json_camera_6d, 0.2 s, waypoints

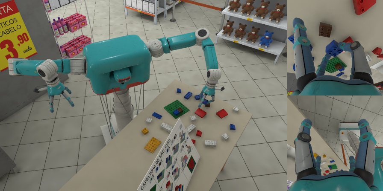R -435 29 1149, 3 71 70, 40 -65 64, 126, tips 0 -73 123, 72 0 123, 0 72 123, -72 0 123. L 420 39 1473, -7 80 60, 74 44 -51, 25, tips 0 18 122, 86 0 117, 0 -21 122, -84 0 118. Base. Camera 1137, -3 -71 -70
{"right": {"position": [-0.435, 0.029, 1.149], "rotation": [-0.915, -0.260, 0.307, 0.401, -0.653, 0.642], "gripper": 0.126, "thumb": [0.000, -0.073, 0.123], "index": [0.072, 0.000, 0.123], "middle": [0.000, 0.072, 0.123], "ring": [-0.072, 0.000, 0.123]}, "left": {"position": [0.420, 0.039, 1.473], "rotation": [0.671, -0.405, 0.621, 0.738, 0.443, -0.508], "gripper": 0.025, "thumb": [0.000, 0.018, 0.122], "index": [0.086, 0.000, 0.117], "middle": [0.000, -0.021, 0.122], "ring": [-0.084, 0.000, 0.118]}, "base": [0.000, 0.000, 0.000]}

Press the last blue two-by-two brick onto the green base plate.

{"right": {"position": [-0.435, 0.029, 1.149], "rotation": [-0.915, -0.259, 0.308, 0.401, -0.653, 0.642], "gripper": 0.126, "thumb": [0.000, -0.073, 0.123], "index": [0.072, 0.000, 0.123], "middle": [0.000, 0.072, 0.123], "ring": [-0.072, 0.000, 0.123]}, "left": {"position": [0.358, 0.044, 1.471], "rotation": [0.731, -0.366, 0.576, 0.677, 0.494, -0.545], "gripper": 0.010, "thumb": [0.000, -0.006, 0.106], "index": [0.085, 0.000, 0.118], "middle": [0.000, 0.015, 0.097], "ring": [-0.080, 0.000, 0.120]}, "base": [0.000, 0.000, 0.000]}
